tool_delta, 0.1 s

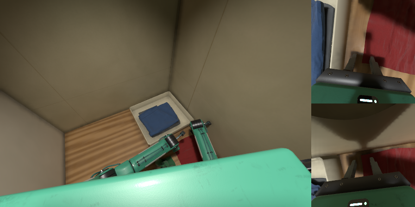R 320 873 389, 27 95 18, 46 3 -89, 42. L 135 871 302, 22 94 27, 45 15 -88, 42. Base. Head -9 52. Camera 905, 0 79 62, 100 0 0

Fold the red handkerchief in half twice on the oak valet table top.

R498502508498500499500 L498503507499500500500 B500500500 E501501
